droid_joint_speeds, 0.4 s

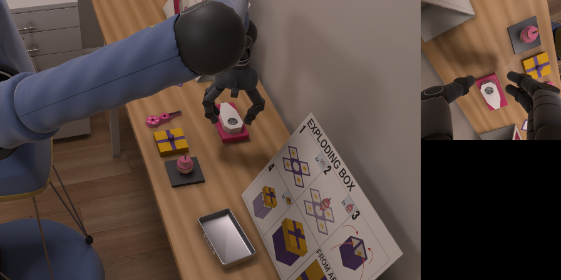R joints 131 24 -124 118 -60 26 20, 651 -75 129, 0 -1 -100, -94 34 0, 65, tips 0 -45 176, 15 43 178, -15 43 178. Torso joints 522. Base. Camera 289 -1235 1239, 18 68 -71, 98 -20 6

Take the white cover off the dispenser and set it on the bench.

[-0.11, -0.34, 0.01, -0.23, 0.13, 0.01, -0.73, 0.57, 0.000, 0.000, 0.000, 0.000, 0.000, 0.000, 0.000, 0.000, 0.000, -0.002, 0.000, 0.000, 0.000]
